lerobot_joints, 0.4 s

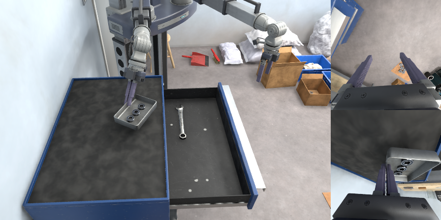R joints 43 74 56 -21 -60 36, 472 -668 1032, 15 -56 -81, 96 27 -1, 2. L joints -17 176 181 0 -90 17, 774 -57 987, 0 0 -100, 0 100 0, 80. Torso joints 737. Camera 1130 -1135 1720, -51 53 -68, 73 68 -1
{"right_j1.pos": 43.3, "right_j2.pos": 74.0, "right_j3.pos": 55.9, "right_j4.pos": -20.6, "right_j5.pos": -60.2, "right_j6.pos": 36.1, "right_grip.pos": 3, "left_j1.pos": -17.4, "left_j2.pos": 176.1, "left_j3.pos": 181.5, "left_j4.pos": -0.1, "left_j5.pos": -89.9, "left_j6.pos": 17.4, "left_grip.pos": 100, "t1.pos": 736.6}

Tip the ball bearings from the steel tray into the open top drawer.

{"right_j1.pos": 35.0, "right_j2.pos": 102.7, "right_j3.pos": 85.2, "right_j4.pos": -25.5, "right_j5.pos": -60.9, "right_j6.pos": 25.0, "right_grip.pos": 1, "left_j1.pos": -17.3, "left_j2.pos": 176.1, "left_j3.pos": 181.4, "left_j4.pos": 0.0, "left_j5.pos": -89.9, "left_j6.pos": 17.4, "left_grip.pos": 100, "t1.pos": 736.7}
